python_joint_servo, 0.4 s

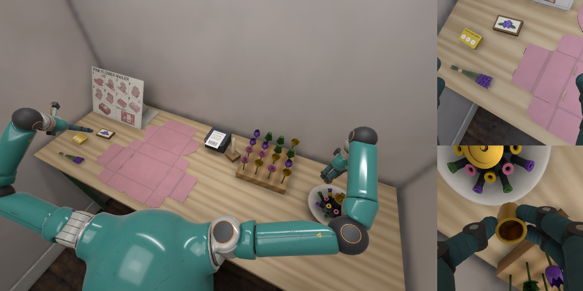R joints 118 119 -79 78 103 -106 -129, 369 -634 196, 0 0 -100, -44 90 0, 19, tips 0 -19 145, 12 14 146, -12 19 146. L joints 32 98 44 114 -98 106 -63, 457 465 302, 60 23 -77, 7 -97 -23, 126, tips 0 75 145, 12 -74 147, -12 -74 147. Torso joints 369. Base. Camera -89 -236 898, 64 8 -76, 10 -100 -2
right.servo_j([2.058, 2.074, -1.370, 1.358, 1.790, -1.854, -2.249])
right.gripper.move(0.019)
right.move_thumb(0.000, -0.019, 0.145)
right.move_index(0.012, 0.014, 0.146)
right.move_middle(-0.012, 0.019, 0.146)
left.servo_j([0.554, 1.712, 0.764, 1.984, -1.711, 1.846, -1.094])
left.gripper.move(0.126)
left.move_thumb(0.000, 0.075, 0.145)
left.move_index(0.012, -0.074, 0.147)
left.move_middle(-0.012, -0.074, 0.147)
torso.move(0.369)
base.move(0.000, 0.000, 0.000)

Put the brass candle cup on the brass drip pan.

right.servo_j([2.110, 2.130, -1.512, 1.306, 1.769, -1.796, -2.636])
right.gripper.move(0.004)
right.move_thumb(0.000, 0.005, 0.134)
right.move_index(0.012, -0.004, 0.139)
right.move_middle(-0.012, -0.003, 0.137)
left.servo_j([0.553, 1.710, 0.763, 1.985, -1.713, 1.846, -1.094])
